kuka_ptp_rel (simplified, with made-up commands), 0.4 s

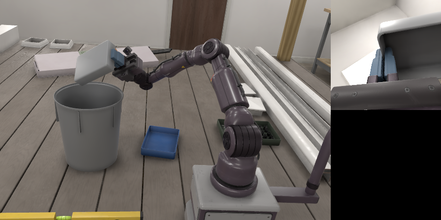R joints -7 54 39 88 94 98 92, 310 370 423, -45 62 64, 30 78 -54, 2. Camera -650 254 723, 89 -7 -45, -4 -100 8

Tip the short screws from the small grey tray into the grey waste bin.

PTP_REL {A1 0.22, A2 0.29, A3 0.20, A4 0.35, A5 0.46, A6 0.32, A7 -0.61}
GRIP(0.0)
